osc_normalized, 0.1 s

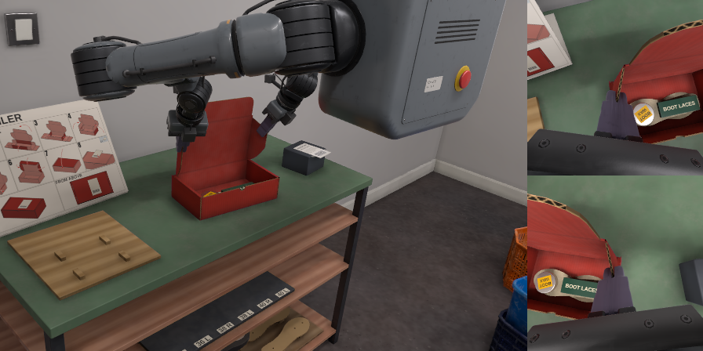R 524 -149 182, 53 12 -84, 27 -96 3, 2. L 540 128 182, 51 -18 -84, -38 -92 -4, 3. Base. Camera -528 834 707, 66 -63 -42, -66 -75 9

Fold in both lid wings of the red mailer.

[-0.020, 0.027, -0.011, 0.023, -0.015, -0.141, 0.91, -0.021, -0.022, -0.011, -0.020, -0.008, 0.146, 0.90, 0.000, 0.000, 0.000]
